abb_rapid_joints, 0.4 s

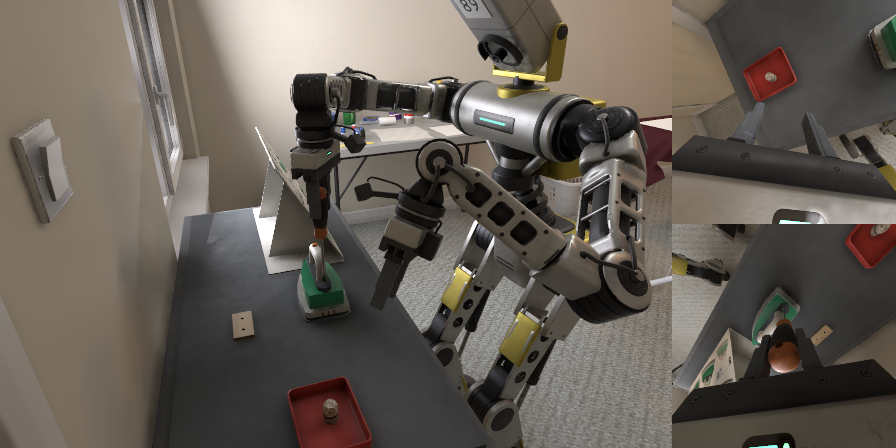R joints 100 4 -86 60 -83 99 -76, 513 7 246, 0 0 -100, 73 69 0, 32. L joints 51 38 -31 109 47 -110 169, 507 240 193, 41 2 -91, -69 -65 -32, 54. Torso joints 401. Base. Camera 783 717 574, -35 -83 -43, -91 41 -4
T_ROB_R: MoveAbsJ [100.3,3.6,-86.5,59.9,-82.9,98.7,-76.3], vmax, fine, tool0;
T_ROB_R: g_MoveTo 32.5;
T_ROB_L: MoveAbsJ [51.2,37.7,-31.2,108.7,47.2,-109.6,168.5], vmax, fine, tool0;
T_ROB_L: g_MoveTo 53.9;
Set_torso [400.6];
Set_base [0.0,0.0,0.0];

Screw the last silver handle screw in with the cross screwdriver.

T_ROB_R: MoveAbsJ [100.7,3.4,-88.1,59.4,-81.9,97.5,-25.5], vmax, fine, tool0;
T_ROB_R: g_MoveTo 0.3;
T_ROB_L: MoveAbsJ [51.3,37.6,-31.2,108.6,47.2,-109.7,168.5], vmax, fine, tool0;
